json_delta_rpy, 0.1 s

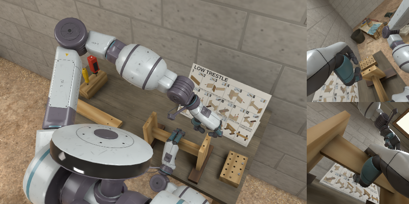R 584 -1 101, 98 0 -17, 17 0 98, 25, tips 22 29 149, 29 81 152, 7 66 151. L 542 -141 281, 13 -1 -99, -9 100 -3, 4, tips 25 -41 133, 27 -76 135, 9 -54 93. Base. Camera -73 -300 1222, 53 36 -77, 51 -86 -4

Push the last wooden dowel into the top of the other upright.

{"right": {"grip": 0.08}, "left": {"position": {"x": -0.3, "y": -20.2, "z": -10.9}, "rotation": {"roll": -0.2, "pitch": -0.8, "yaw": 1.9}}}
